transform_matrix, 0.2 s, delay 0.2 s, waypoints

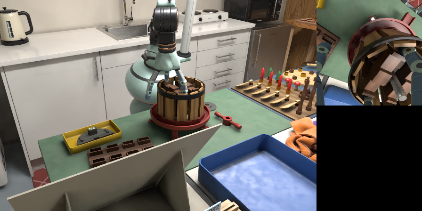R 407 -265 164, 0 5 -100, 6 100 5, 129, tips 0 -82 147, 60 32 151, -60 32 151. Base. Camera 1138 -778 576, -74 48 -47, 54 84 -1
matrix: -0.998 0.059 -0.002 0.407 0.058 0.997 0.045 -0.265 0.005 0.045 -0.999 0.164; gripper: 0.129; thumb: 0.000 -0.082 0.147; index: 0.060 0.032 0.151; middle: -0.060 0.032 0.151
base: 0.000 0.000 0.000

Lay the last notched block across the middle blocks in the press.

matrix: -0.999 0.054 0.000 0.407 0.054 0.998 0.045 -0.265 0.003 0.044 -0.999 0.162; gripper: 0.114; index: 0.050 0.029 0.152; middle: -0.050 0.031 0.153
